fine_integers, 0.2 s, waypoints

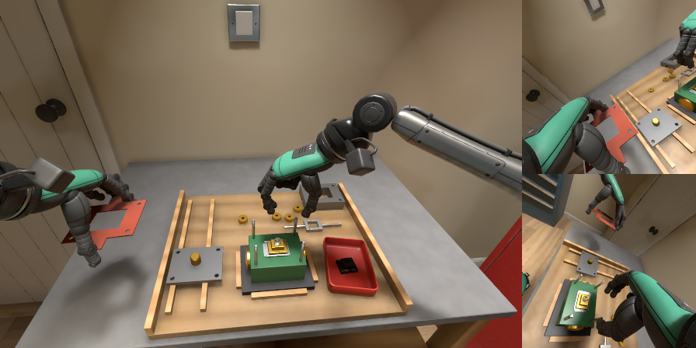R 502 -93 160, 0 0 -100, 35 94 0, 48, tips 14 15 124, 24 78 125, 7 78 125, -10 41 66, -22 39 60. L 466 201 178, 9 -21 -98, -99 12 -11, 96, tips 16 16 121, 21 -100 126, 5 -114 123, -12 -113 119, -28 -100 105. Base. Camera 152 -8 484, 82 -8 -57, -9 -100 1
50151,-9341,15966,5503,30911,54,4763,1448,1548,12379,2383,7825,12510,660,7797,12508,-1032,4061,6561,-2162,3864,5956,46572,20107,17777,20170,-22908,3250,9600,1595,1576,12125,2118,-9978,12583,465,-11419,12273,-1201,-11297,11881,-2821,-10004,10468,0,0,0

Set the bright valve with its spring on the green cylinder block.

51282,-10437,15930,8044,30348,51,4766,1458,1530,12379,2380,7832,12507,657,7805,12504,-1037,4060,6558,-2134,3867,5972,46557,20103,17802,20174,-22912,3250,9288,1256,663,12325,2123,-9559,12682,564,-10416,12473,-1180,-10360,12146,-2819,-10005,10478,-9,-1,0
